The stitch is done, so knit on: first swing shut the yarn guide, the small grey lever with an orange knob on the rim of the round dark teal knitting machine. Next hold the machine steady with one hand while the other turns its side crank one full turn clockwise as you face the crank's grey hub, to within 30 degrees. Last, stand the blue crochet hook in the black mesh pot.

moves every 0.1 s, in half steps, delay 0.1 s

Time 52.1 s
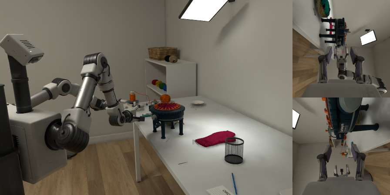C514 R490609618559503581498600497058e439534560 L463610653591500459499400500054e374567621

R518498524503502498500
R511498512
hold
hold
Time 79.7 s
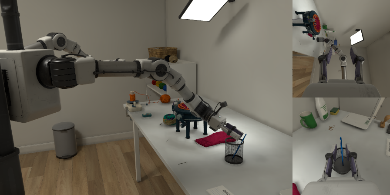C514 R597610525570543443436500423026e509529530 L464545653591500459499400500054e374503621

R457436529
R469446522
R478460514
R486476508
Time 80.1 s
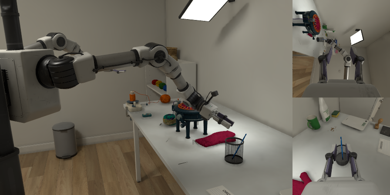C514 R590600531570543443436500423026e507517530 L464545653591500459499400500054e374503621

hold
hold
hold
hold
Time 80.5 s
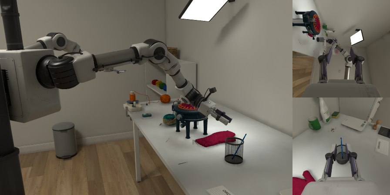C514 R589598532570543442436500423026e507516530 L464545653591500459499400500054e374503621

hold
hold
hold
hold
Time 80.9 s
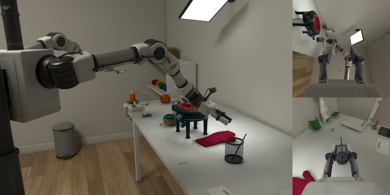C514 R589598531570543442436500423026e507516530 L464545653591500459499400500054e374503621

hold
hold
hold
hold
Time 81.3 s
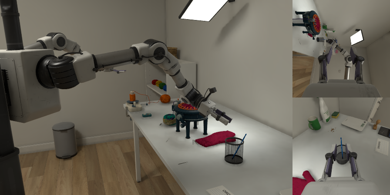C514 R589598532570543442436500423026e507516530 L464545653591500459499400500054e374503621

done
